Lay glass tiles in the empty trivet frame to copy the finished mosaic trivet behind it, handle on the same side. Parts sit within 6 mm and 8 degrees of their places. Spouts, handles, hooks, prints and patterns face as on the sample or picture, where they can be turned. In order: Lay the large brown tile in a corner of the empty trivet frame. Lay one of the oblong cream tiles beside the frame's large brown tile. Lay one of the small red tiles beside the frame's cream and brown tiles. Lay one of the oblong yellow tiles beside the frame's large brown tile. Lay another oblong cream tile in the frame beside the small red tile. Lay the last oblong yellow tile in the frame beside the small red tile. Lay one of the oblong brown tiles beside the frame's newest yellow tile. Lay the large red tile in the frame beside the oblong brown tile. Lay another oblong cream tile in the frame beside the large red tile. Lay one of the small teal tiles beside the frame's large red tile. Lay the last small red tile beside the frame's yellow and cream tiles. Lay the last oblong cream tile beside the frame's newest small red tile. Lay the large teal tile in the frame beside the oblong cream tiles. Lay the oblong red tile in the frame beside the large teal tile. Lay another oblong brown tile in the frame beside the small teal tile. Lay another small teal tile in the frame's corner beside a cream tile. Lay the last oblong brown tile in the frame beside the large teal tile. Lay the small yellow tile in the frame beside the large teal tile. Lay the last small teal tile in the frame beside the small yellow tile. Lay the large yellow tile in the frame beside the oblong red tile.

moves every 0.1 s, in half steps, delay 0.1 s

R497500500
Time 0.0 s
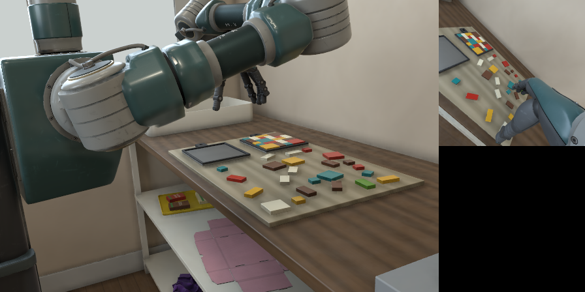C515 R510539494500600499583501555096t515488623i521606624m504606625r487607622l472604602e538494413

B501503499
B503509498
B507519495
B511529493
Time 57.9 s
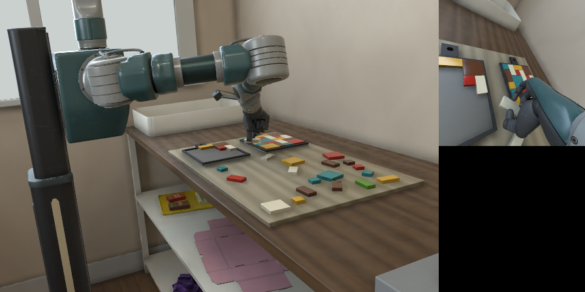C515 R522587584499600499538501593010t518529607i518564608m507545563r490543556l478541551e525514483

R407500536502564501500
R410504532500562500500
R415506530500558500500e467594592
R428510523500550500500e465592579
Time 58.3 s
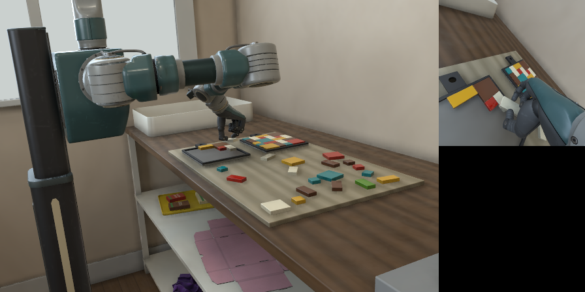C515 R504587591500600500574500568010t518529607i518564608m507545563r490543556l478541551e522518501

R443514515499540502500
R462512513498526499500
R474514509498516499500
hold
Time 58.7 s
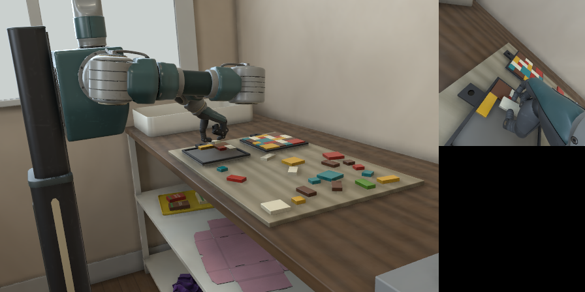C515 R491589595500600500590500544010t518529607i518564608m507545563r490543556l478541551e516531515

R496504499500502500500
hold
hold
hold
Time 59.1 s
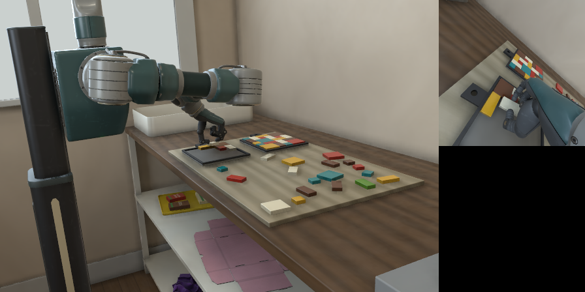C515 R490590595500600500591500541010t518529607i518564608m507545563r490543556l478541551e514532516

R498502499505500504500
R498504499509500505500
R498504499513500506500
R500504500513500506500
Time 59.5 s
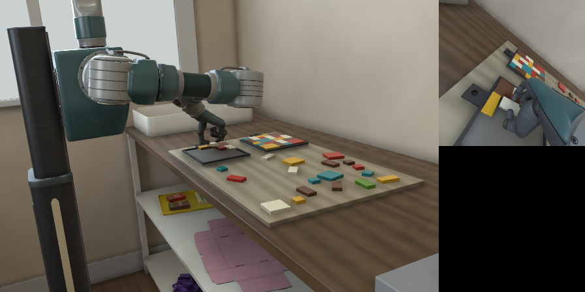C515 R490591595498600504591500541010t518529607i518564608m507545563r490543556l478541551e515533515

R501504498513502506500
R499506497513502506500
R498512499
R497518501
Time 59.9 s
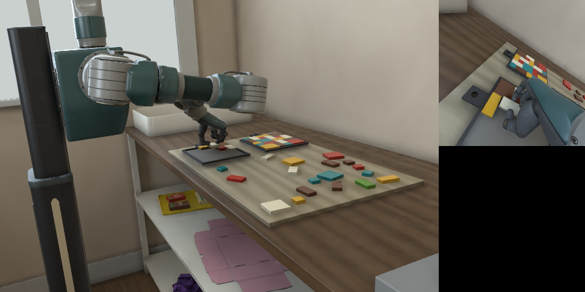C515 R490592595493599513591501540010t518529607i518564608m507545563r490543556l478541551e517536510

R499514504
R498506506
R501500504
hold
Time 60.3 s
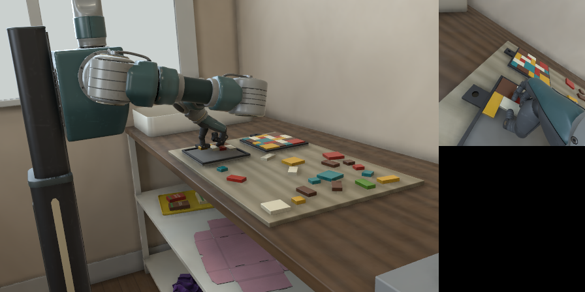C515 R490594596493599513591501540010t518529607i518564608m507545563r490543556l478541551e516538510

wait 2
Rt500504498i501495498
Rt499500500i500499500
Rt500499500i500501500
Rt500498500i500502500
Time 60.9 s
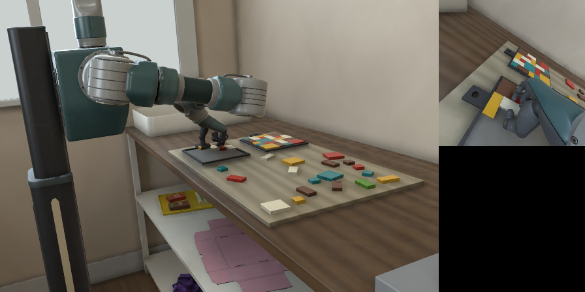C515 R490594596493599513591501540011t518529607i518564608m507545563r490543556l478541551e516538510

hold
Rt500499500m500499504r500498504l500500502
Rt500501500m500498507l500499503
Rm500499509r500498507l501498506
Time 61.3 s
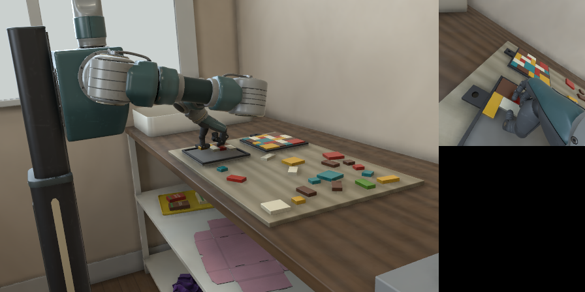C515 R490594596493599513591501540013t518527607i518566608m507544563r490543556l478541551e516538510

Rr500500504l501498505
Rm500501505r500500504l500500503
Rr500500502l500500502
R498498499t499498499i499502499r500500502l500500502
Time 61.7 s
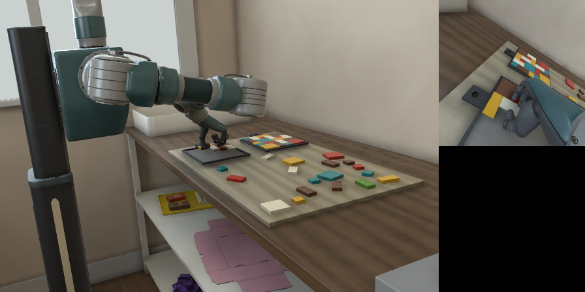C515 R491594596493599513591501540012t518528607i518566608m507543572r490541563l479539557e516538510

R501492498t499492500i499508499r500500502
R506484494t498488502i498512500
R521480479t498489501r500499501e514480475
R541482463498502499500i499506500r500499501e523478453
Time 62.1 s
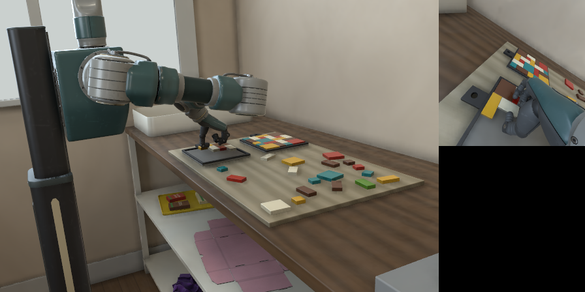C515 R491593596493599513591501541022t517521607i517573608m507544574r490541565l478539559e517537509

R562486444e529476429
R576488434496504499500
R584490426
R587492423497504497500t501500500
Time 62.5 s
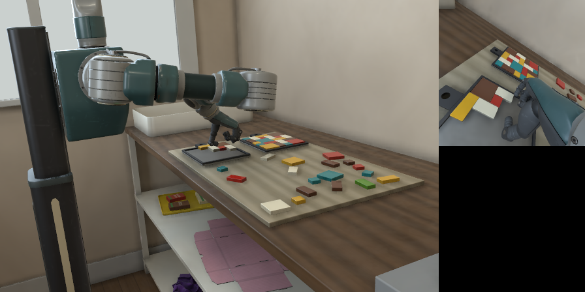C515 R503590585494599512592501539031t515515607i516579608m507544574r490540566l478539559e522532497

R590494421497504497500e513480399
R587494423497504497500e507474404
R589494423496504499500
R589496423496504499500
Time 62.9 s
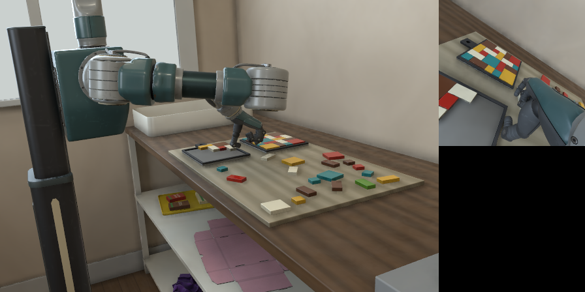C515 R521589569496599510593500536031t516515607i516579608m507544574r490540566l478539559e525529476

R589498423496504499500
R587498423497504497500e487486422
R587498423497504497500e485480428
R589498423497504497500
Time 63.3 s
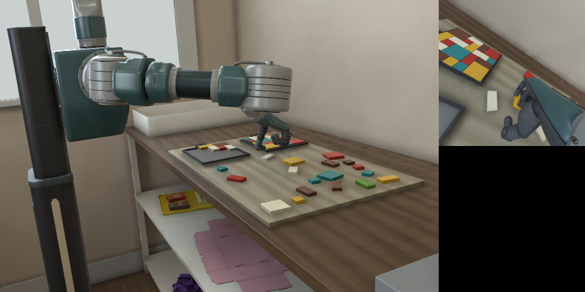C515 R539588553496600508594501534031t516515607i516579608m507544574r490540566l478539559e523526459

R589500423496504499500
R589500423496504499500
R589500423496504499500
R589502423497504497500e485492462
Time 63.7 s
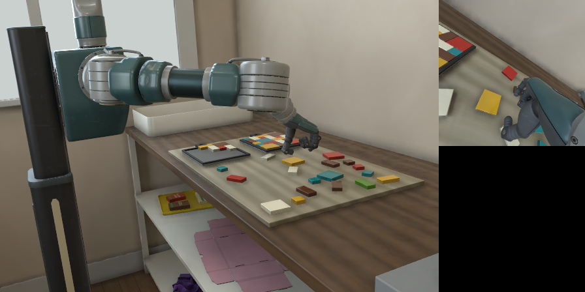C515 R558588537497600505595501531031t516515607i516579608m507544574r490540566l478539559e520524446

R589502423495504496500e488492471
R589502423e490492478
R587504423496504499500
R587506423496504499500
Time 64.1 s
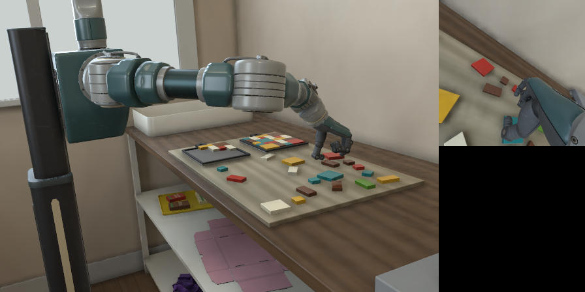C515 R577589521498600503596501529031t516515607i516579608m507544574r490540566l478539559e517522440

R584508426496504499500
R581510431497504497500
R569512440497504497500
R554512454
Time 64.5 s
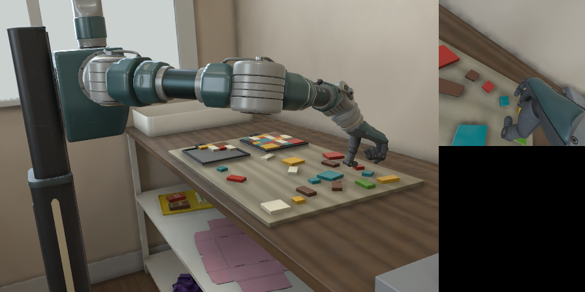C515 R594591506499600500596501527031t516515607i516579608m507544574r490540566l478539559e516523439

R534512471
R518512483
R507506492499502497500
hold
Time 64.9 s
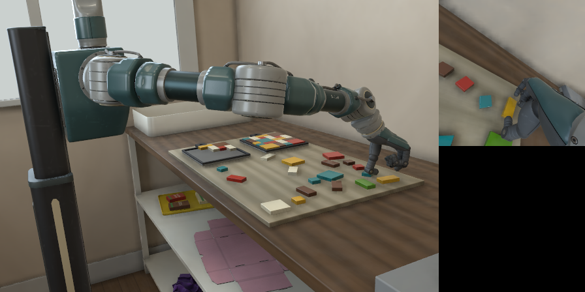C515 R603594498499600500597501526031t516515607i516579608m507544574r490540566l478539559e517525441

hold
hold
R494506500
R492514498e501500503
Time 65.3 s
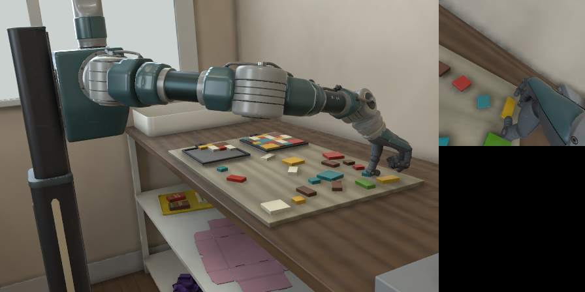C515 R604594498500600499597500525031t516515607i516579608m507544574r490540566l478539559e517525441

R494516498
R497510501
R497506503
R496502501
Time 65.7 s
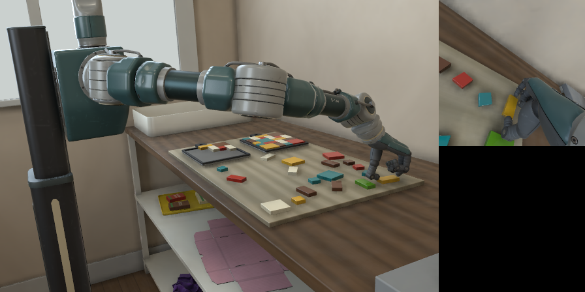C515 R603597498500600499597500525031t516515607i516579608m507544574r490540566l478539559e517525441

hold
hold
hold
Rt500501500i500499500
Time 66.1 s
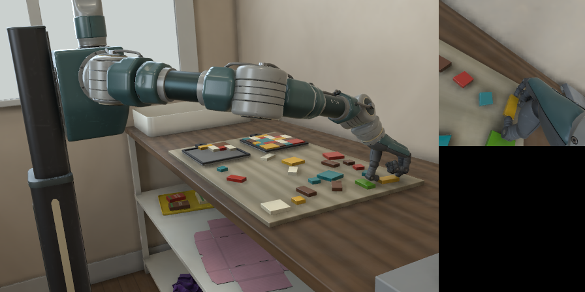C515 R603598498500600499597500525031t516515607i516579608m507544574r490540566l478539559e517526441

Rt500505499i500495500
hold
Rt500501500i500501500
Rt500503500i501497499m500500499r500500499
Rm500500497r500500497l501500498
Rt500504499i501495499
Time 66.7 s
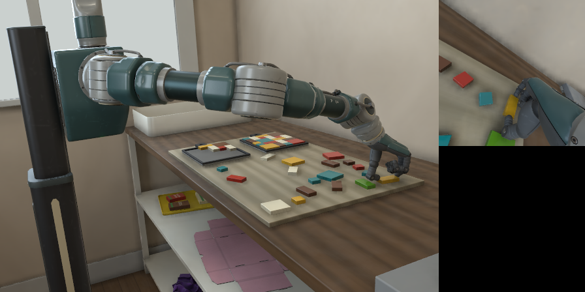C515 R603597498500600499597500525028t516517607i516577608m507544573r490540566l478539559e517526441

Rt500505499i500494499m500500497r500500497l501500497
R497500501m500500497r500500497
Rt500506498i500493498m500500497l500500498
R497498501t500507499i501492498m500500497r500501498l500501498
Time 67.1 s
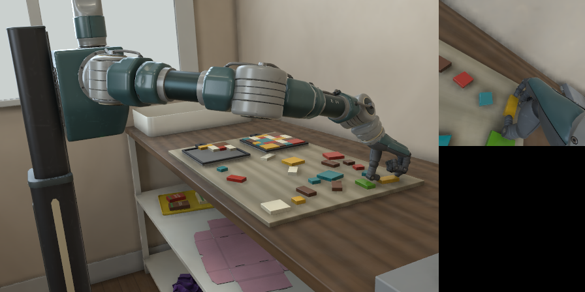C515 R603597498500600499597500525028t516517607i516577608m507544569r490540562l479539556e517526441

R497490501
R492480504t500508498i501491497m500500497r500501498l500501498
R478468516500498500500
R461464532t501510497i502490497m500501498r500501497l500501498
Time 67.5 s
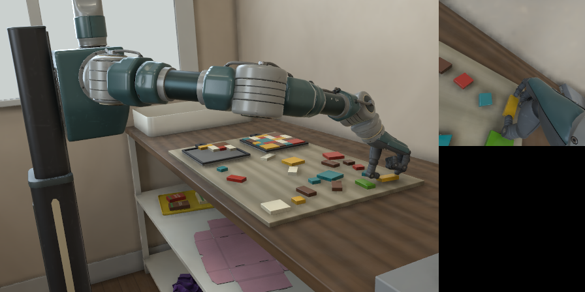C515 R602595498500600499597500525028t516517607i516577608m507544566r490541560l479540554e517525440

R441468548500496500500
R426476561t500511497i502489497m500501498l500501498
R417480570500496500500r499501498e499492497
R412482573e501490503
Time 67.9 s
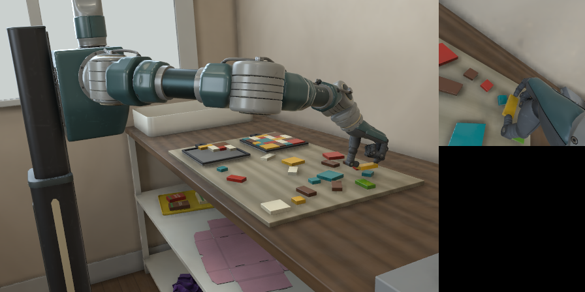C515 R590590508500600499596500527028t517518607i517577608m507545564r490542557l478542552e516523438

R409486574500496500500e507494513
R409490574499496502500e509498518
R409492574499496502500e512500523
R409492576500496500500e515498532
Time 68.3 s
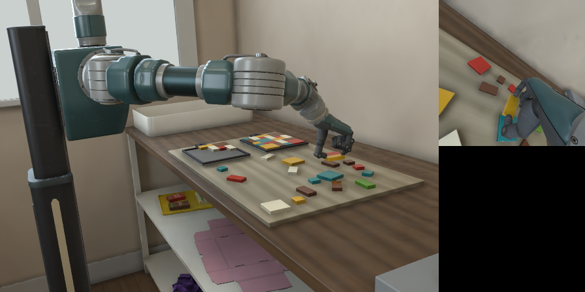C515 R573587523500600499596500530028t517518607i517577608m507545563r490542556l478542551e517521440

R409492574500496500500
R409494576500496500500
R409498574499496502500
R409498574500496500500
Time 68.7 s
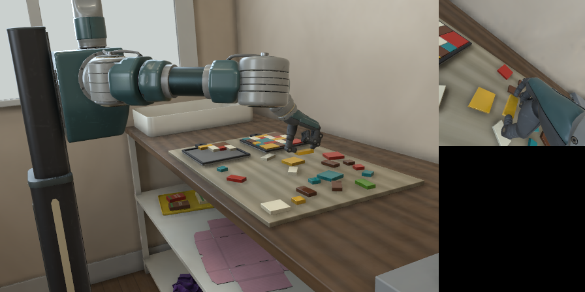C515 R555586538501600499595500532028t517518607i517577608m507545563r490542556l478542551e520522447

R411496575500496500500e518502569
R409498576500496500500e517504572
R409498576500496500500e515502580
R409502574499496502500
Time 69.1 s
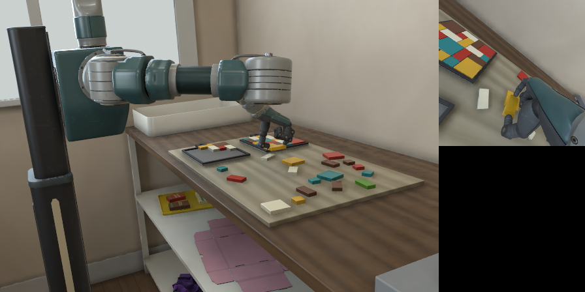C515 R537586553501600500594499534028t517518607i517577608m507545563r490542556l478542551e524523461

R411500575500496500500
R409502574500496500500
R409502574500496500500e494512599
R410504572500496500500e490506599
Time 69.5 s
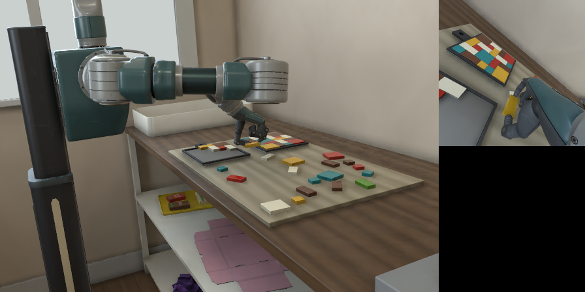C515 R519586568501600500593499537028t517518607i517577608m507545563r490542556l478542551e525525479

R415506570500496500500
R421506565500496500500
R434506557
R446508544500498500500
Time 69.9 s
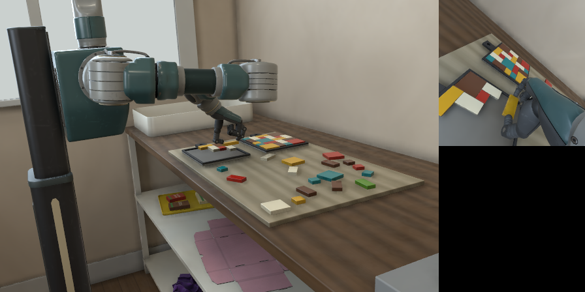C515 R503587582501600499592499539028t517518607i517577608m507545563r490542556l478542551e522528499

R464510528
R478510516
hold
hold
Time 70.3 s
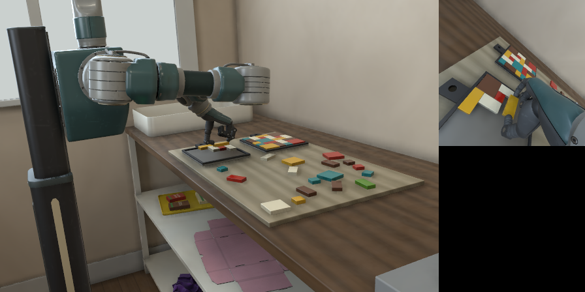C515 R497589588501600499592499540028t517518607i517577608m507545563r490542556l478542551e519530508

hold
hold
R497500501
R497504501501498503500
R497510501505498504500
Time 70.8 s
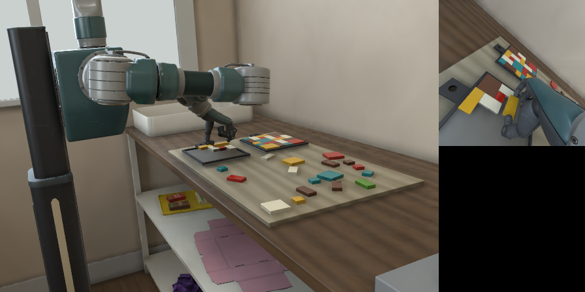C515 R497589588501600500592499540028t517518607i517577608m507545563r490542556l478542551e519531508

R498512499506498506500
R498514499505498506500e505506485
R497516501e502504492
R499518502502500501500
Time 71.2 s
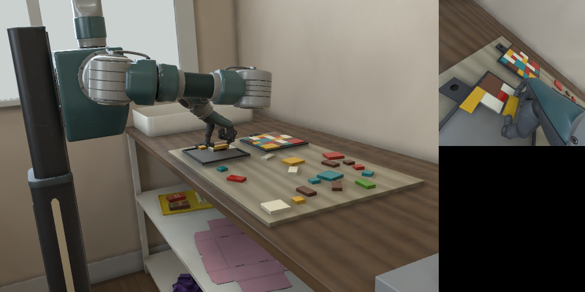C515 R497591588497600503591502541028t517518607i517577608m507545563r490542556l478542551e519532506

R499514504
R501506504
hold
hold
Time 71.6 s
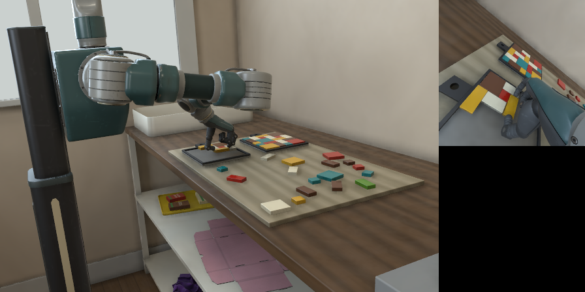C515 R497594588497600504591502541028t517518607i517577608m507545563r490542556l478542551e519534506

hold
Rt500505499i501494498
Rt501500500i500499500
Rt500499500i500501500
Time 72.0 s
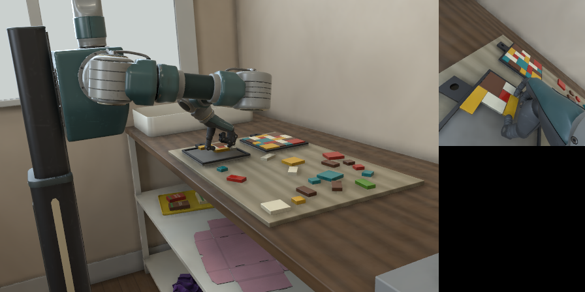C515 R497594588497600504591502541028t517518607i517577608m507545563r490542556l478542551e519534506

Rt500498500i500502501
Ri499503501
hold
R497498501i499502501
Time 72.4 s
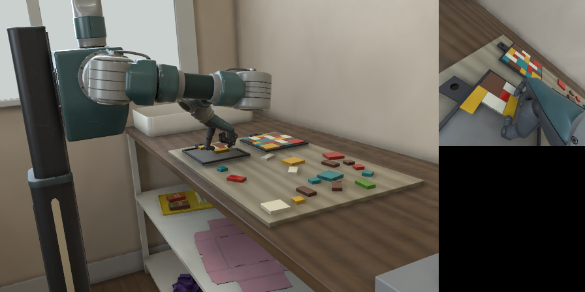C515 R497594588497600504591502542031t517516607i516578609m507545563r490542556l478542551e519533506

R497496501
R498494499i500502501
R498490499t499499501i501500500m500500501r500500501l500500501
Ri500499499m500499505r500500503l501498503
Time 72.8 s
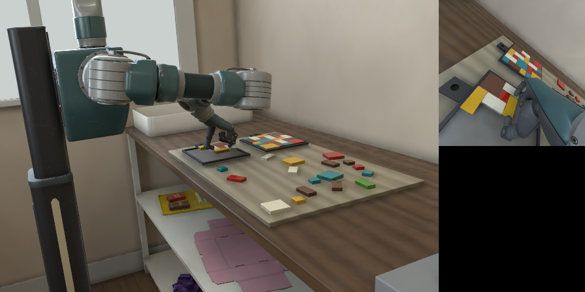C515 R497593588497600504591502541032t517515607i516580610m507545563r490542556l478542551e519533506

R497494501t499500500m500498507r500499503l500499503
Rm500498508r500498507l501498505
Rm500500506
Rr500500504l500500503
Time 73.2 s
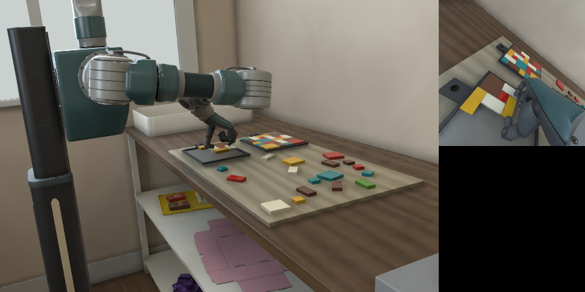C515 R497592588497600504591502541031t516515608i516579609m507543571r490541562l478540556e519533506

R498500499t500502499i500497499m500501502r500500503l500500503
R503494497t501508499i501492499
R511488491t500505500i500499500
R529484482t500504499i500496499m500500499r500500499l501500500
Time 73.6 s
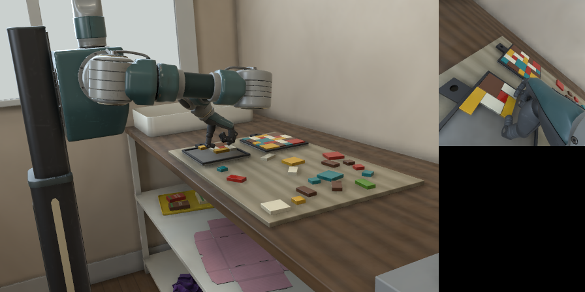C515 R497592588497600504591502541025t516519607i516575608m507544574r490540566l478539559e519533505

R544486472498498499500t500502500i500496500m499500500r500500501l501500500
R563488461498496499500e520478437
R576488451t501502500i501495500m500500501r500500501e520476423
R587490444499496497500e518480411
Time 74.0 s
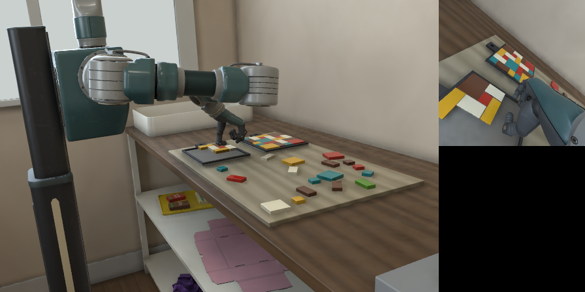C515 R508589582497600503590502543020t516522607i517571608m506544574r490540566l479539559e522530497

R592492441499496497500t500500499e512486407
R596494440499496497500t500504498i501495498m500500498r500500498l500500499e508484408
R596496440499496497500t500502500i500499500m500499500r500500499l500499500e503484417
R596498440t500502499i500497499m500500499
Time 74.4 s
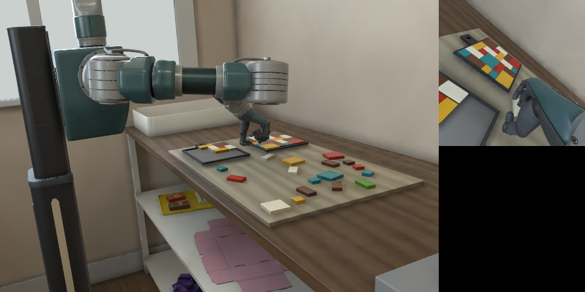C515 R527588569498600502589501545015t517525606i518566607m506544573r490540565l479539559e525526479

R594498442498496499500t500500501i499502501m500500501r500500501l500500501
R594500442498496499500
R594502442499496497500e491494443
R595506440499496497500e490494451
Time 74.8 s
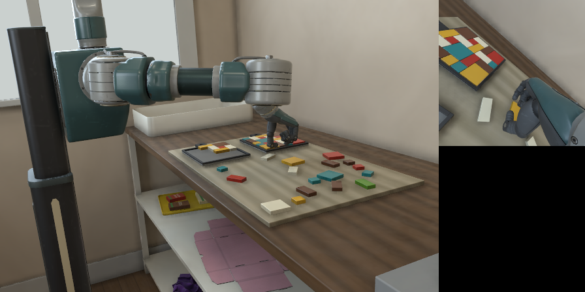C515 R547588557498600501588502548015t517526606i517567607m506544574r490540566l479539560e524524464

R595506440499496497500e490496457
R591510443e492498466
R586512447499498497500
R570516457499498497500
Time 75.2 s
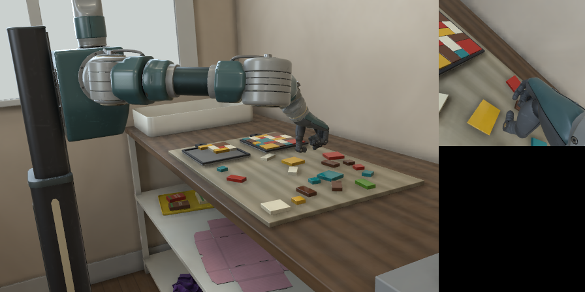C515 R566590545498600500587501550015t517526606i517568608m506544574r490540566l479539560e522523455

R553518466
R534518479501498498500
R518514489
R506508495
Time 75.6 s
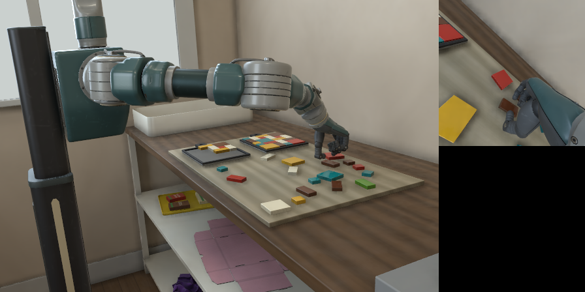C515 R577594539499600500586501551015t517526606i517568608m506544574r490540566l479539560e522524453

hold
hold
hold
R497506501
R497514501
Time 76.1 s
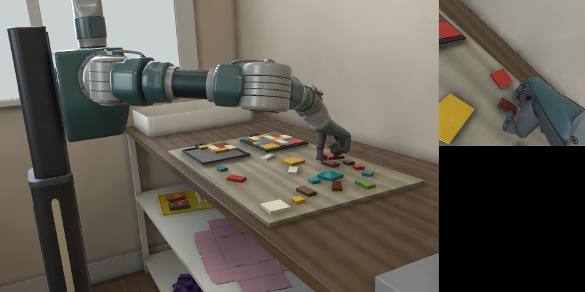C515 R577594538500600500586501551015t517526606i517568608m506544574r490540566l479539560e522525452

R497516501
R497512501
hold
hold
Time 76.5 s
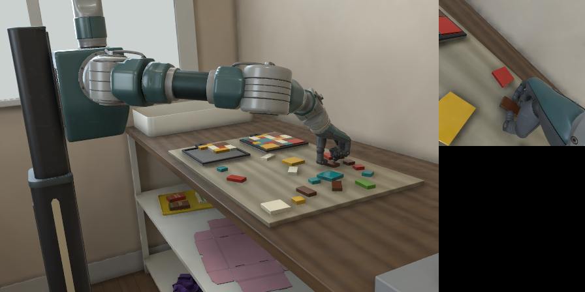C515 R577598538500600499586501551015t517526606i517568608m506544574r490540566l479539560e522526453

hold
Rt501505500i501495500
hold
hold
Rt500498500i500499500
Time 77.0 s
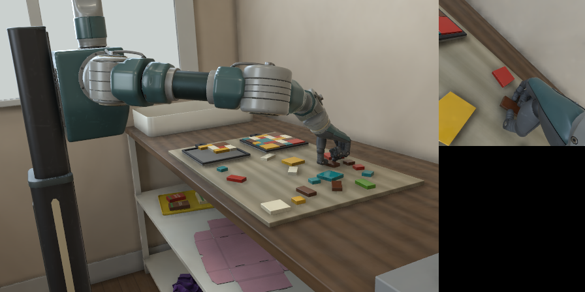C515 R577598538500600500586501551010t517529607i518565608m506544574r490540566l479539560e522527453

Rt500501498i500497498m500500499r500500499l500500499
Rt500504497i500494497m500500497r500500497l501500497
Rt500508497i501492497
Rm500500497r500500497
Rt501508497m500500497r500500497l501500497
Rm500500497
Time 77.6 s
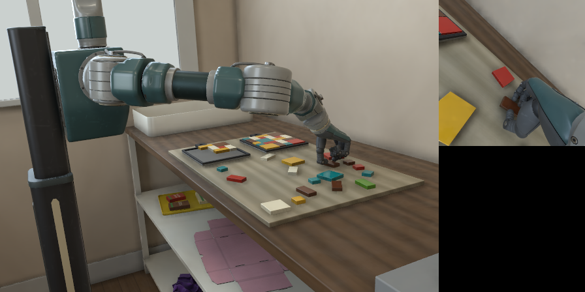C515 R577597538500600500586501551010t517528607i518564608m506544571r490540563l479539557e522527453

Rm500500497r500500497
Rm500500497r500500497l500500498
hold
Rm500500497r500501497l500501498
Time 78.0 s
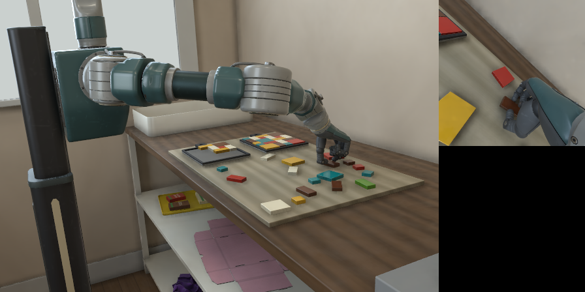C515 R577597538500600500586501551010t518528607i518564608m506544567r490540560l479539554e522527453

R496490501
R492480504500498500500
R479468514500488500500m500501498r500501499l500501499
R458464527500478500500e501480498
